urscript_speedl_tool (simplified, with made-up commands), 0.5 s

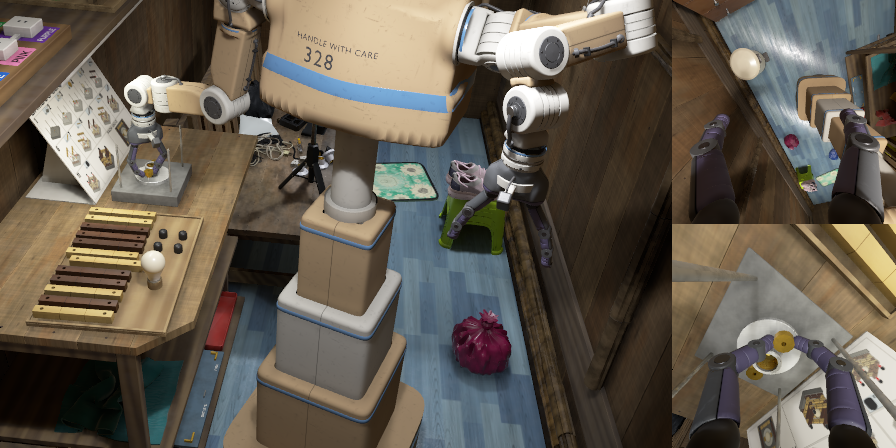R -434 1038 1677, 0 100 0, -85 0 -53, 17, tips 0 -17 145, 0 17 146. L 304 646 892, 0 100 0, -92 0 40, 126, tips 0 75 146, 0 -74 147. Base. Camera 1113, 4 57 82, 100 -7 0

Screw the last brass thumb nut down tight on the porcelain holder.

right: speedl(in_tool([-0.003, 0.000, -0.009, 0.00, 0.00, 0.00]), a=5)
right: rq_move(250)
right: set_thumb([0.000, 0.000, 0.000])
right: set_index([0.000, 0.000, 0.000])
left: speedl(in_tool([0.000, 0.003, -0.001, 0.00, 0.00, 0.00]), a=5)
left: rq_move(0)
left: set_thumb([0.000, 0.000, 0.000])
left: set_index([0.000, 0.000, 0.000])
set_base([0.000, 0.000, 0.000])
